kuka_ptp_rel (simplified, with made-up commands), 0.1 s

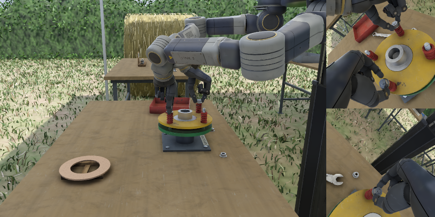R joints 12 85 -100 73 116 -103 -130, 385 -58 153, 0 0 -100, -98 -22 0, 5, tips 14 32 124, 16 61 125, 6 44 68, -10 41 61, -22 40 55. L joints 32 76 -87 72 108 -70 -65, 503 60 152, 0 0 -100, 16 99 0, 12, tips 15 -28 124, 15 -67 125, 6 -43 74, -10 -40 66, -21 -39 60. Torso joints 640. Base. Camera 551 992 424, -2 -96 -28, -100 3 -1

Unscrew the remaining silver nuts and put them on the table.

R: PTP_REL {A1 0.49, A2 -0.12, A3 0.24, A4 0.28, A5 0.30, A6 0.41, A7 1.27}
R: GRIP(6.9)
R: SET_thumb({thumb_x 0.0, thumb_y -2.1, thumb_z 0.0})
R: SET_index({index_x 0.0, index_y 1.2, index_z -0.9})
L: PTP_REL {A1 1.05, A2 0.18, A3 -0.47, A4 1.82, A5 -1.32, A6 2.03, A7 4.07}
L: GRIP(8.2)
